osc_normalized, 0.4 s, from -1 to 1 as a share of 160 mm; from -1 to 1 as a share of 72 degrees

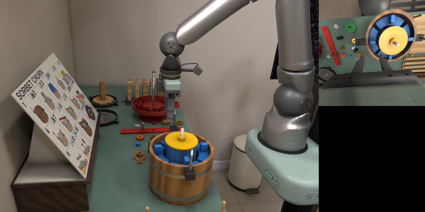R 435 -69 242, 0 1 -100, 0 100 1, 44. Base. Camera 596 734 632, -14 -90 -41, -99 14 3

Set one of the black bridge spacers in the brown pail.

[0.167, -0.446, -0.322, 0.000, 0.000, 0.000, 0.19, 0.000, 0.000, 0.000]
